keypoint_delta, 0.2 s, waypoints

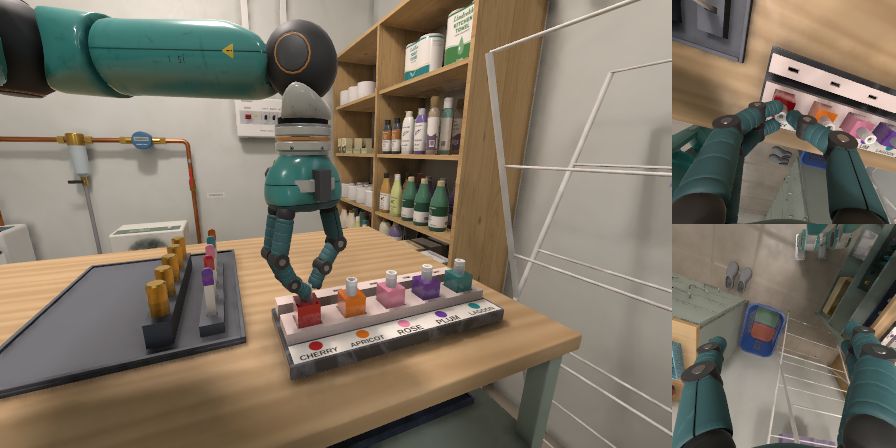R 347 -137 -130, 0 100 0, -70 0 71, 126, tips 0 -75 146, 12 74 147, -12 74 147. L -34 150 317, 0 100 1, 81 -1 59, 4, tips 0 11 145, 12 -9 147, -12 -11 146. Base. Head 45 14. Camera 240, 0 25 97, 100 0 0

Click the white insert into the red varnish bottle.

R500500500i500500500m500500500 L501494499496500497504500503t500493497i500504498m500505498 B500500500 E499500
